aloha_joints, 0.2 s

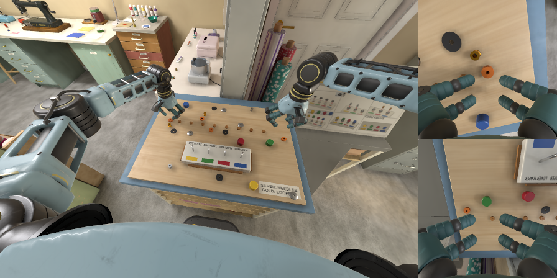R joints 110 43 -115 93 104 -78 -45, 510 -210 141, -1 0 -100, 0 100 0, 33, tips 19 -24 109, 19 25 110, -19 25 110, -19 -25 110. L joints 77 36 -87 62 -97 81 96, 587 271 35, 0 0 -100, 34 94 0, 33, tips 19 24 109, 19 -25 110, -19 -25 110, -19 25 110. Torso joints 720. Base. Head 9 56. Camera 125 11 558, 55 8 -83, 15 -99 0
[1.347, 0.636, -1.515, 1.083, -1.696, 1.416, 1.677, 0.30, 0.019, 0.024, 0.109, 0.019, -0.025, 0.110, -0.019, -0.025, 0.110, -0.019, 0.025, 0.110, 1.913, 0.751, -2.010, 1.626, 1.819, -1.364, -0.779, 0.29, 0.019, -0.024, 0.109, 0.019, 0.025, 0.110, -0.019, 0.025, 0.110, -0.019, -0.025, 0.110, 0.720, 0.000, 0.000, 0.000, 0.150, 0.974]

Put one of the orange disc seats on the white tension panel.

[1.347, 0.635, -1.515, 1.082, -1.696, 1.417, 1.676, 0.25, 0.019, 0.022, 0.108, 0.019, -0.023, 0.109, -0.019, -0.023, 0.109, -0.019, 0.023, 0.109, 1.804, 0.762, -2.046, 1.496, 1.769, -1.277, -0.907, 0.27, 0.019, -0.023, 0.109, 0.019, 0.024, 0.110, -0.019, 0.024, 0.110, -0.019, -0.025, 0.109, 0.720, 0.000, 0.000, 0.000, 0.150, 0.974]
